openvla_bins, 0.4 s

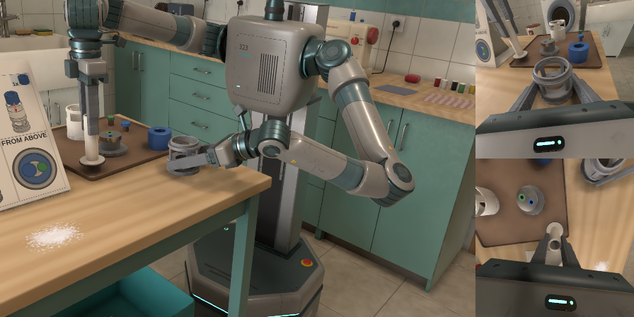R -347 -74 1037, -8 92 39, 60 35 -72, 29. L -144 2 1128, -87 18 45, 38 -33 86, 83. Base. Camera 473, 8 -92 -38

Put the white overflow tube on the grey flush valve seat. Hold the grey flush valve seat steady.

188 91 127 128 128 128 0 128 128 128 128 128 128 146 128 128 128
